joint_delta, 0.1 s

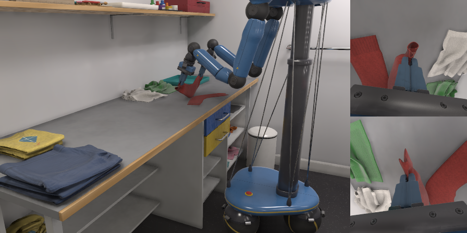R joints -11 9 118 -5 -105 -81, 526 -144 934, 38 0 -92, -92 0 -38, 3. L joints -9 9 117 -3 -104 -83, 531 154 931, 38 0 -92, 92 -1 38, 5. Torso joints 668. Base. Camera -278 1806 1273, 44 -85 -29, -89 -45 -2

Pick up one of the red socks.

R491450545484511530497 L480469520480514542502 B500500500
